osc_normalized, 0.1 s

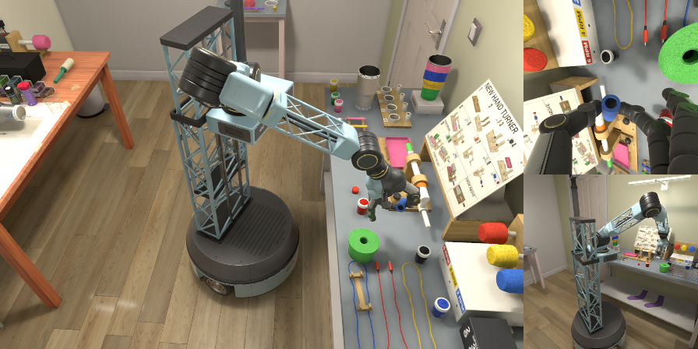R 728 -162 188, 47 27 -84, -84 -17 -52, 22, tips 0 -25 175, 30 94 176, 0 21 177, -30 94 176. Base. Camera 743 -1064 1132, -35 62 -70, 88 47 -3

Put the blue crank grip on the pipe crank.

[0.040, -0.005, -0.005, 0.024, 0.016, 0.032, 0.90, 0.000, 0.000, 0.000, 0.000, 0.000, 0.000, 0.000, 0.000, 0.000, 0.000, 0.000, 0.000, 0.000, 0.000, 0.000]
